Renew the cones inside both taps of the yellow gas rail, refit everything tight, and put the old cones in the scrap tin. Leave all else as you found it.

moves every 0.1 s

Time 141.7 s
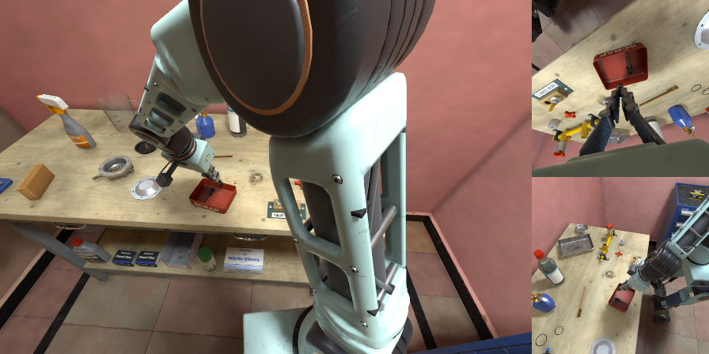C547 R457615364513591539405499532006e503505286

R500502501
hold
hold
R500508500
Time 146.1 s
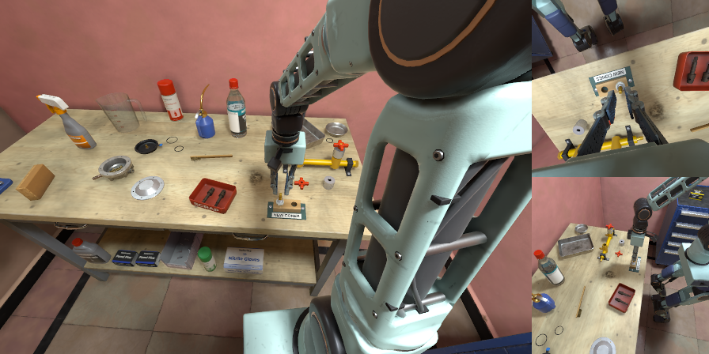C547 R509620356500600500400500507021e525501285

R500511500
R500508500
R500505500
hold
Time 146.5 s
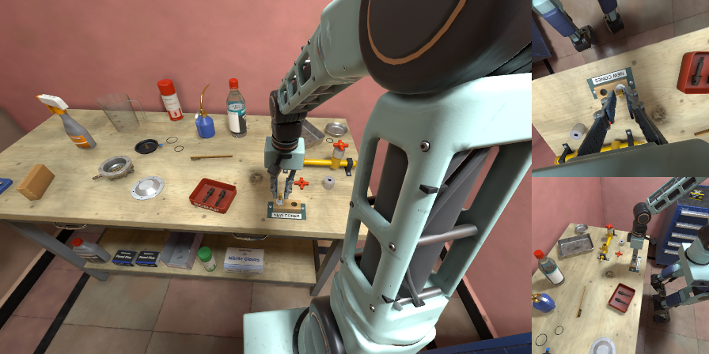C547 R509624356500600500400500507021e525501287

hold
R500499500500500500479
R500500500
hold
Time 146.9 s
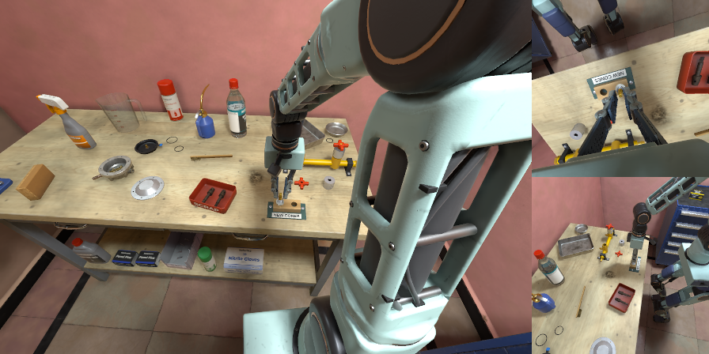C547 R509624356500600500400500507011e525501287

hold
hold
hold
hold
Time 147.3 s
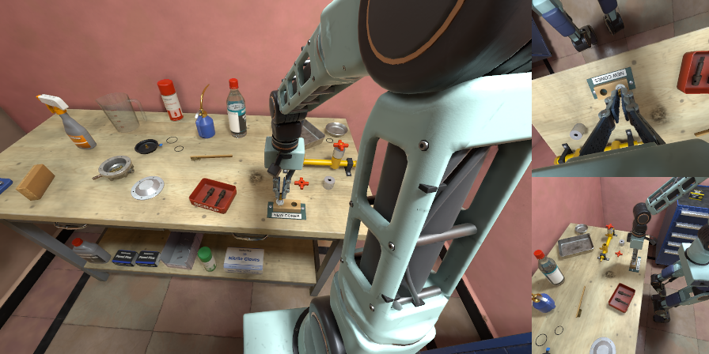C547 R509624356500600500400500507006e525501287

hold
R500492500
R500484500
R500478500
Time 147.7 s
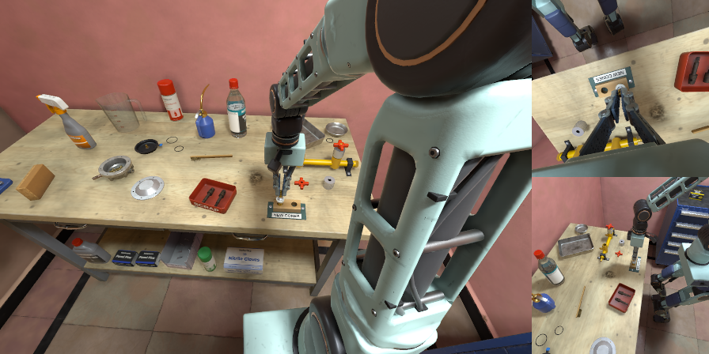C547 R509619356500600500400500507006e525501285

R500473500
R500463501
R501455504
R506456515
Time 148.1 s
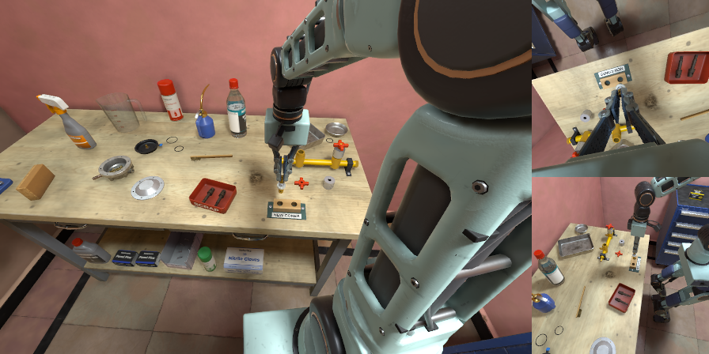C547 R509602358500600501400500507006e526499278

R512462528
R517476539
R520487546
R521495550
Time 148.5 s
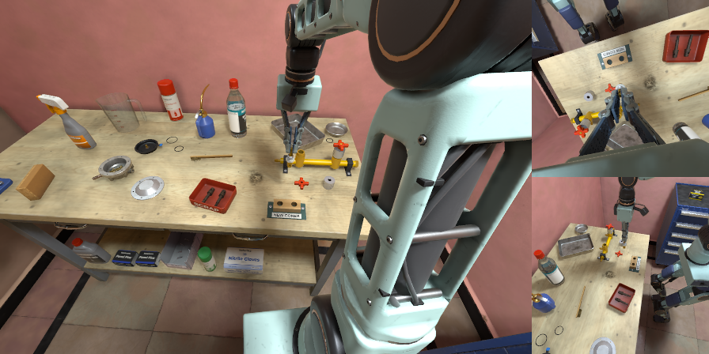C547 R517592375500600499400500507006e526501288

R521499550
R521500550
R520501548
R518504543
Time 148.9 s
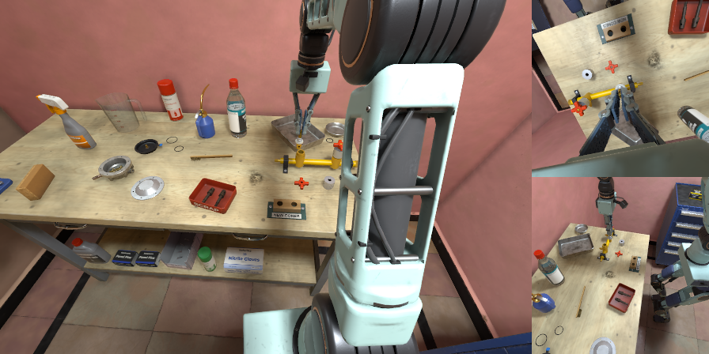C547 R526593397500600499400500507006e528510308

R516508537501499500500
R510517523
R504524510
R500522502
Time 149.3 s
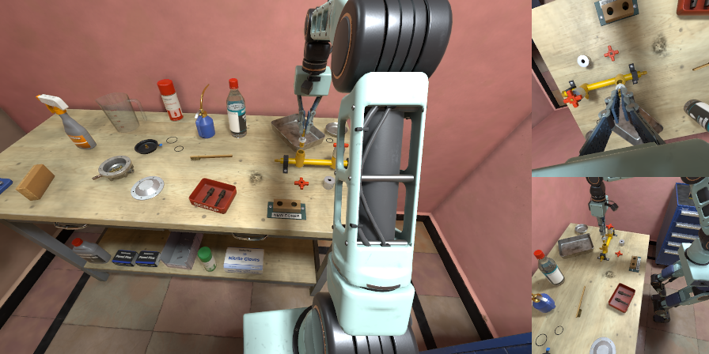C547 R530601405500600500400500506006e529517318

R500516500
R500508499
hold
hold
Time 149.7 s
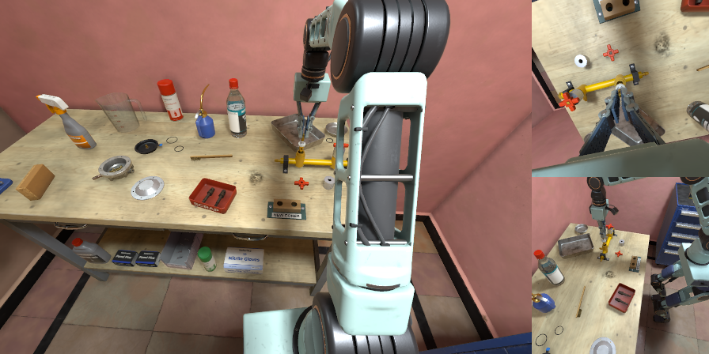C547 R530604405500600500400500506006e529517319

hold
R500503500
R500506500
R500508500
R500508500
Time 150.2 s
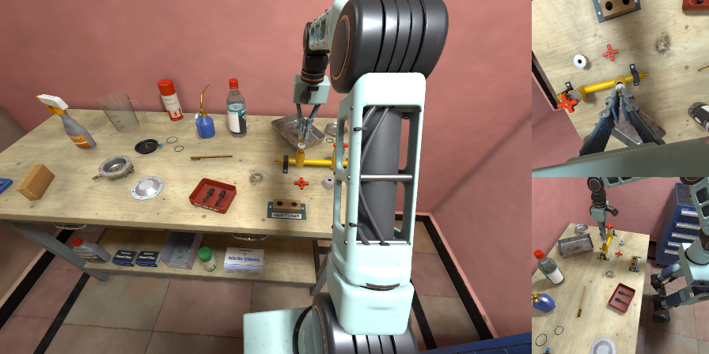C547 R530606405500600500400500506006e529517319

R500509500
R500509500
R500509500
R500508500
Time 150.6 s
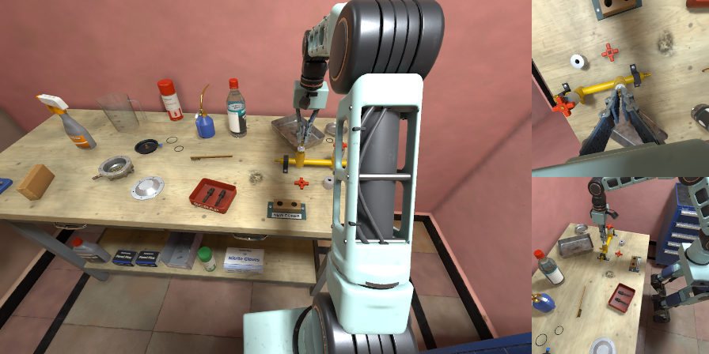C547 R530610405500600500400500506006e529518320

R500506500
R500505500
hold
hold
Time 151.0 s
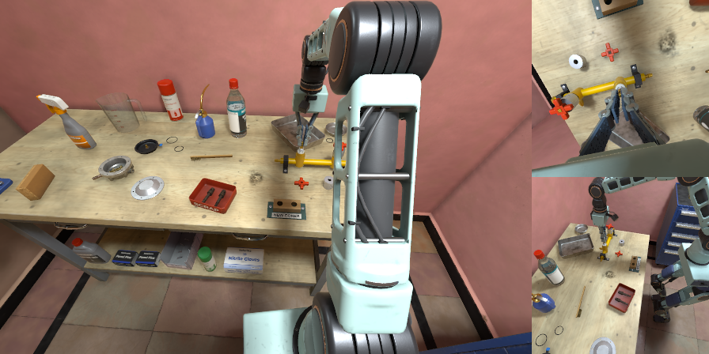C547 R530612405500600500400500506006e529518321

R500501500500500500512
hold
hold
R500500500
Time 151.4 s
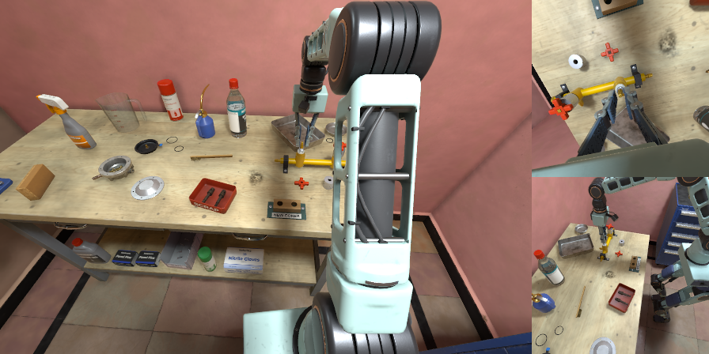C547 R530613405500600500400500506018e529518321

R500498500
R500491500
R501485499
R506484494
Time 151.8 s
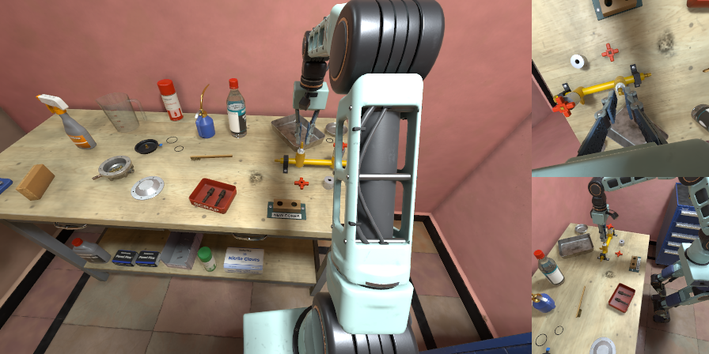C547 R530610405500600500400500506018e529518320

R513488487500500500533
R522496478
R529505471
R532512467
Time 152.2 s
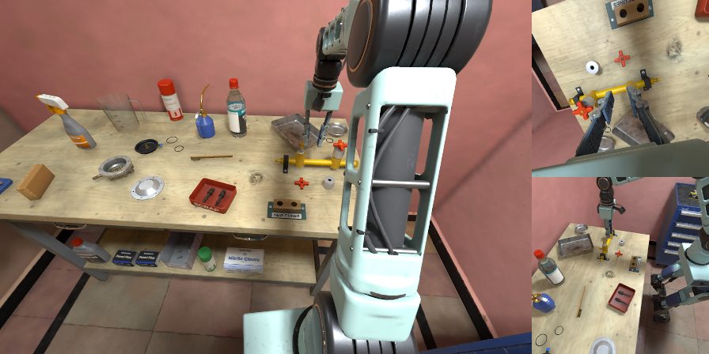C547 R539607396500600500400500506038e532512312

R532517467
R529524470
R524530475500501500500
R516532484
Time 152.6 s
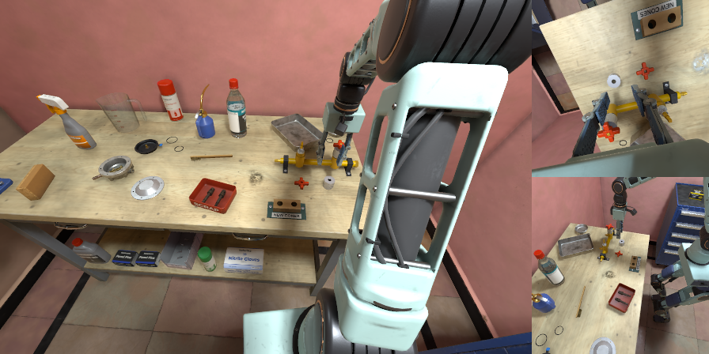C547 R551618383500600501400499507051e536509305

R508531492
R502524497
R501515499
R500507500
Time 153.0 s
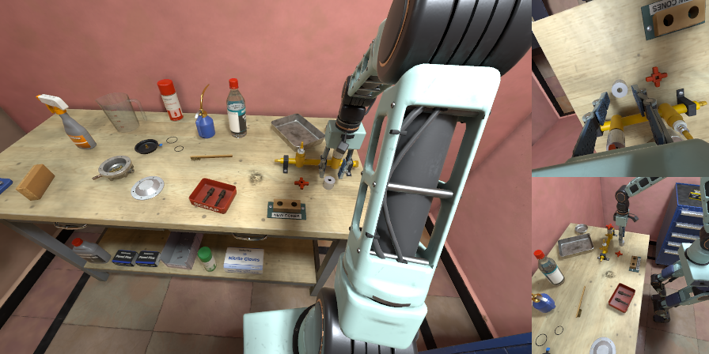C547 R553628381500600500400500507051e537510309

hold
hold
R500500500
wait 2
R500509500
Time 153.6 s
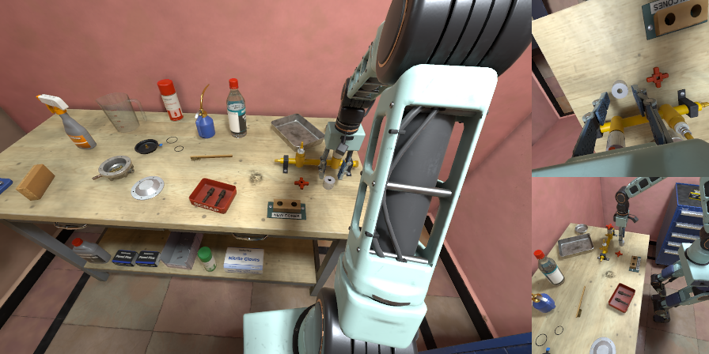C547 R553629381500600500400500507051e537511309

R501517499
R501519499
R500515500
R500508500
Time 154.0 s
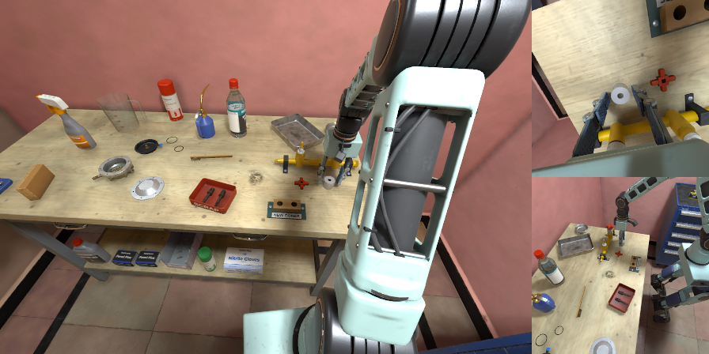C547 R554636381500600500400500507051e538513312

hold
hold
R500500500500500500460
R500500500500500500460
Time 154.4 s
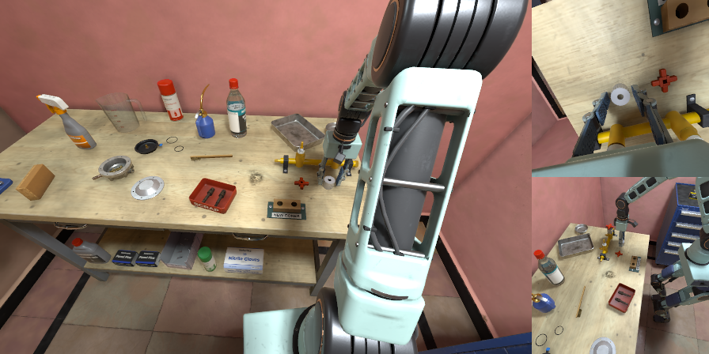C547 R554637381500600500400500507051e538513313

R500500500500500500460
R500500500500500500460
R500500500500500500490
R500500500500500500490
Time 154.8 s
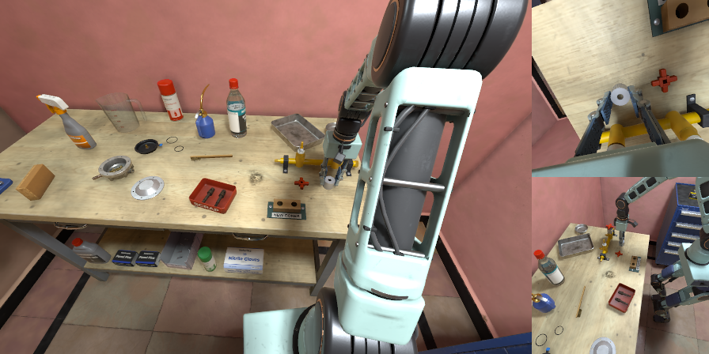C547 R554637381500600500400500507036e538513313

R500500500500500500490
hold
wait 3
R500493500500487500500
R500484500500472500500
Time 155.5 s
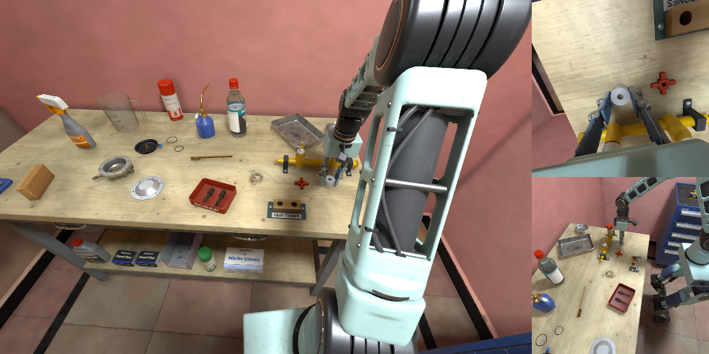C547 R554635381500600500400500493036e539513312

R500475500500461500500
R499470500500454500500
R497465503500452500500
R494461507500451500500
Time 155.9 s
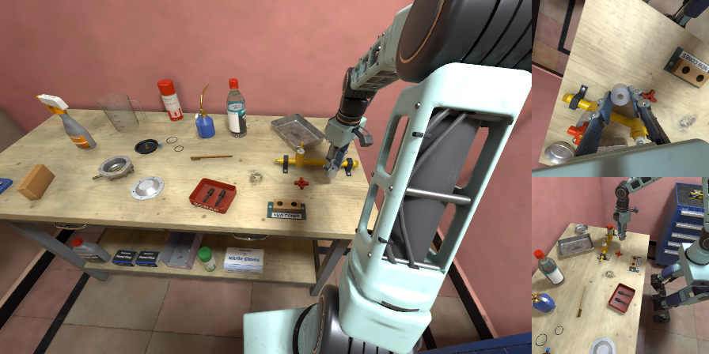C547 R553621382500600500428500431036e541509306

R488464512500452500500
R482468519500452500500
R477475524500451499500
R474481526500451500500
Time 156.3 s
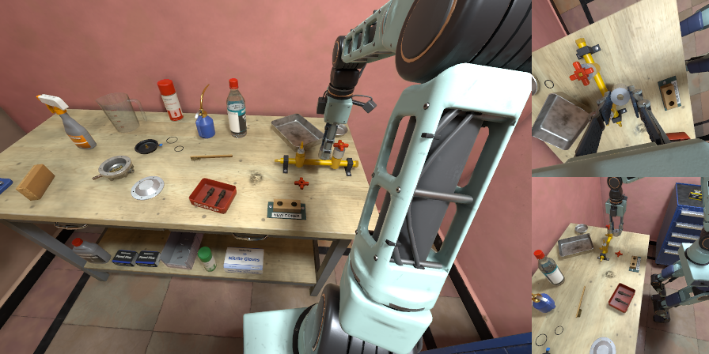C547 R544608390500600500493500400036e542509306

R472484528500451500500
R473488528500452500500
R476492525500452500500
R479496521501452501500
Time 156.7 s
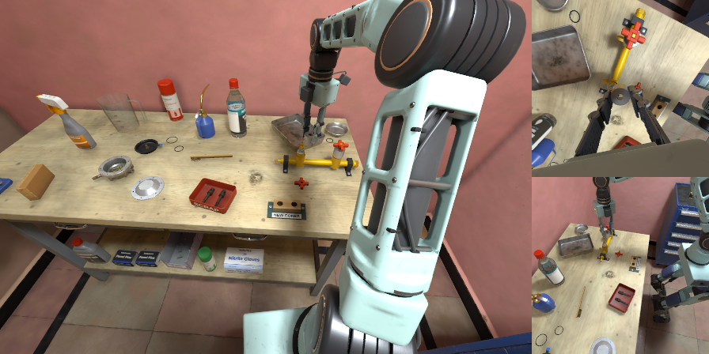C547 R533603401501600500562499422036e542515315

R485504515501456501500
R491512509500461501500
R496515504500477500500
R499514501501492500500
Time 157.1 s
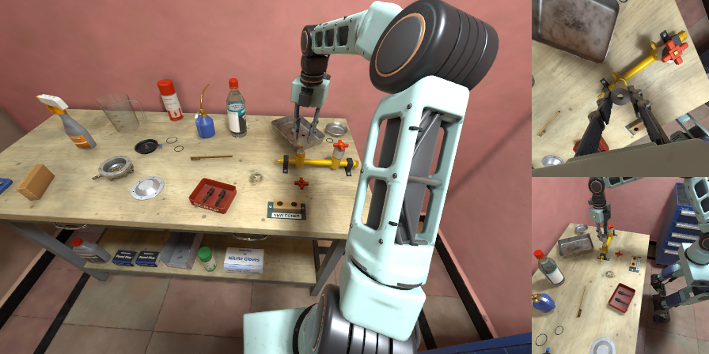C547 R529608405500600500591500458036e544520320

R500508500
R501502500
hold
hold
R500503499
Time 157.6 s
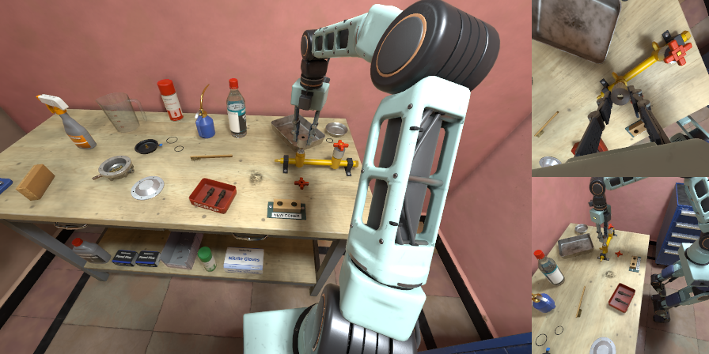C547 R530609405500600500591500458036e545520320

R500506499
R500508499
R500509500
R500510500
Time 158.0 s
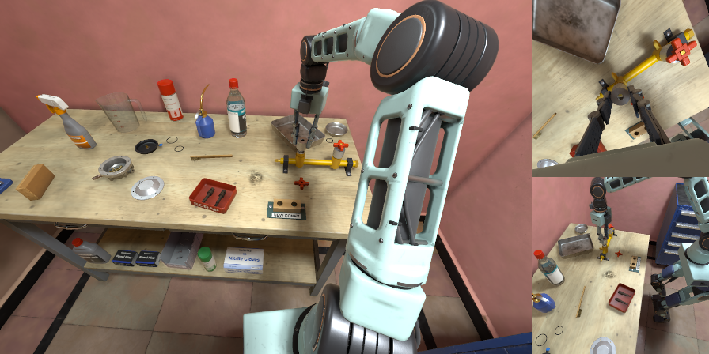C547 R530613405500600500591500458036e545520321

R500509500
R500508500
R500508500
R499507500
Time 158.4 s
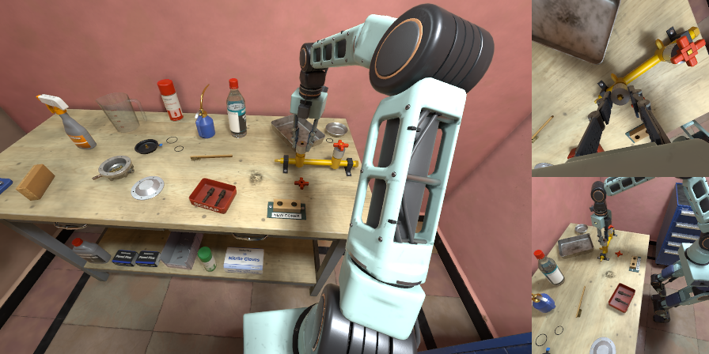C547 R530617405500600500591500458036e545521322

R499505500
R500502500
hold
hold
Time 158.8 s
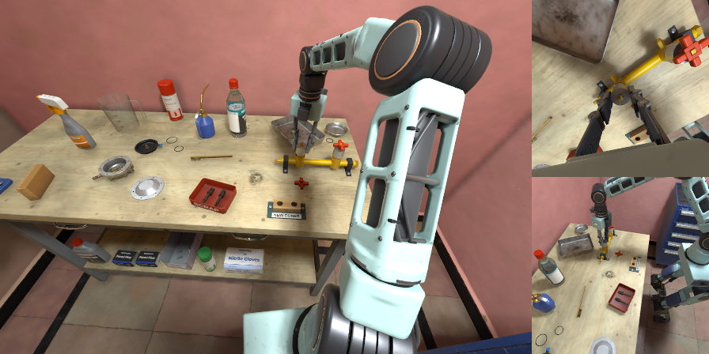C547 R530618405500600500591500458036e545522322

R500500500500525500500
R500500500500550500500
R500500500500558500500
R500500500500559500500
